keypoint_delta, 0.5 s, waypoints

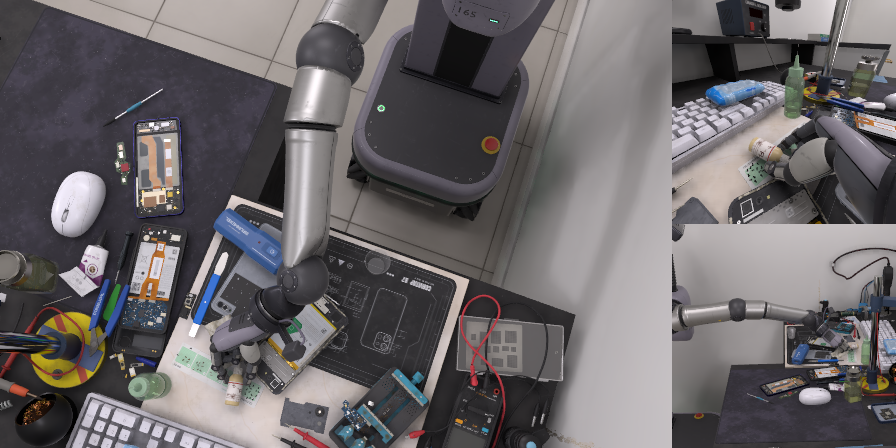R -155 891 -14, -4 69 -72, -100 0 6, 8, tips 13 24 105, 13 51 105, 5 37 56, -9 35 50. Camera 912, -1 97 24, 100 1 0

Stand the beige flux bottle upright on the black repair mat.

R503414500492502502508502501t500506498i501493498m500500500r500500500
